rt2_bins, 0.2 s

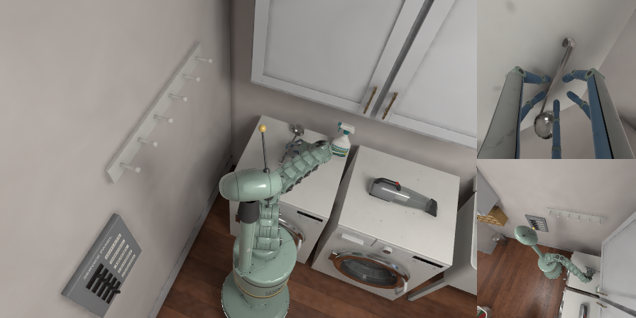R 549 -435 53, 60 21 -77, 80 -9 60, 47, tips 0 -30 191, 28 -9 191, 17 24 191, -17 24 191, -28 -9 191. Camera -459 339 1840, 50 -22 -84, -38 -92 1

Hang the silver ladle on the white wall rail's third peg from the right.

0 130 130 125 128 128 129 189 128 128 128 128 128 128 128 128 128 128 128 128 128 128 128
